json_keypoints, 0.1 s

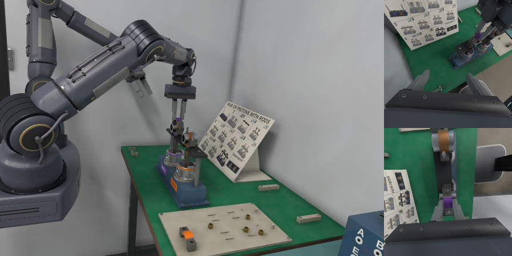R 534 83 244, 0 0 -100, -100 1 0, 21. L 451 285 297, 47 -33 -82, -57 -82 0, 92. Base. Camera 152 -910 484, 39 88 -25, 92 -38 10
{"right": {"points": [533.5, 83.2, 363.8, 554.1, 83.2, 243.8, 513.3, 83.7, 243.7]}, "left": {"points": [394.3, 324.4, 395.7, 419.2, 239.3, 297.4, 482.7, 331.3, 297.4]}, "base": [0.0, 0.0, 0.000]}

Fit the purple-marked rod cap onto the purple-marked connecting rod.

{"right": {"points": [532.8, 82.8, 358.8, 543.0, 83.1, 238.9, 523.0, 83.4, 238.8]}, "left": {"points": [394.1, 324.3, 395.7, 419.1, 239.4, 297.4, 482.6, 331.3, 297.5]}}
